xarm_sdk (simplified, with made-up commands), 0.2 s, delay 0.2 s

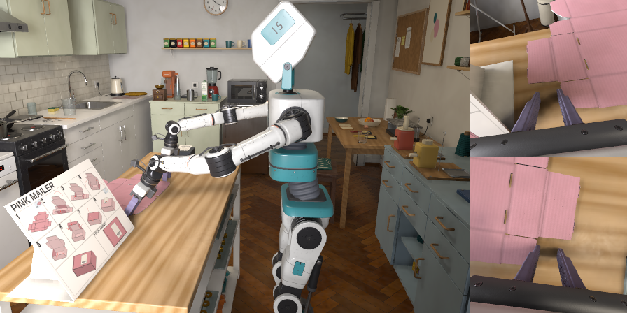R 647 -219 15, 17 -2 -99, -11 -99 0, 40. L 687 232 17, 56 -6 -83, -10 -99 0, 40. Base. Camera 163 1542 640, 8 -96 -28, -100 -8 0
right.set_servo_cartesian([646.7, -218.5, 15.4, 179.8, -9.7, -6.0])
right.set_gripper_position(264)
left.set_servo_cartesian([686.9, 231.8, 16.9, -180.0, -34.3, -5.8])
left.set_gripper_position(264)
base.move(0.0, 0.0, 0.0)

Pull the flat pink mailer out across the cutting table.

right.set_servo_cartesian([577.6, -220.4, 15.6, 180.0, -8.4, -4.9])
right.set_gripper_position(266)
left.set_servo_cartesian([609.3, 226.8, 16.0, -180.1, -28.2, -4.6])
left.set_gripper_position(266)
base.move(-0.1, -0.1, 0.0)
